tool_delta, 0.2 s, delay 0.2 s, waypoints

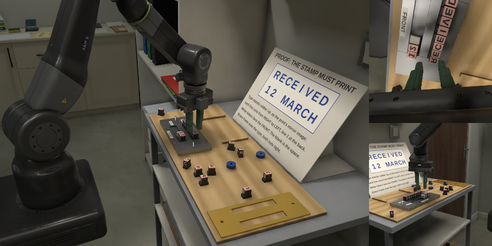R 32 483 901, 0 100 0, 79 0 62, 27. Base. Camera 554, 0 46 89, 100 0 0

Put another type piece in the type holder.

R441526501500500454500
